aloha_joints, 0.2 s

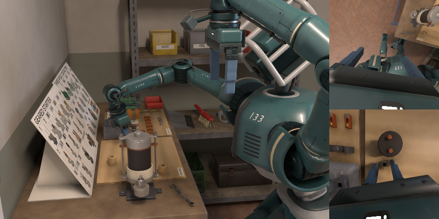R joints 113 56 -126 78 -74 93 0, 463 -425 33, -25 -7 -97, -29 96 0, 34. L joints 170 37 -116 92 -27 115 -125, 263 187 417, 0 0 -100, 0 -100 0, 110. Torso joints 254. Base. Camera 502 987 625, -13 -94 -32, -99 14 -1
[2.973, 0.640, -2.033, 1.612, -0.470, 1.998, -2.184, 1.00, 1.979, 0.969, -2.193, 1.361, -1.285, 1.616, -0.002, 0.31, 0.254, 0.000, 0.000, 0.000]

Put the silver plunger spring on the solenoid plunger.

[2.973, 0.640, -2.033, 1.613, -0.470, 1.998, -2.184, 1.00, 1.964, 0.970, -2.194, 1.364, -1.289, 1.599, 0.000, 0.31, 0.254, 0.000, 0.000, 0.000]
